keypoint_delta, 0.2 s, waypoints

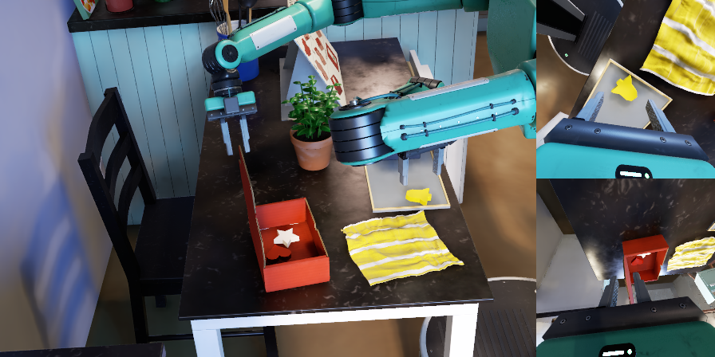R -136 858 1400, 11 84 -54, 98 -1 18, 28. L 278 969 1413, 0 100 0, -92 0 -38, 78. Base. Camera 1043, -4 56 83, 100 8 0

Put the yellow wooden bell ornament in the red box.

R498500500500499499500499498 L500506500495500515504499485 B500500500
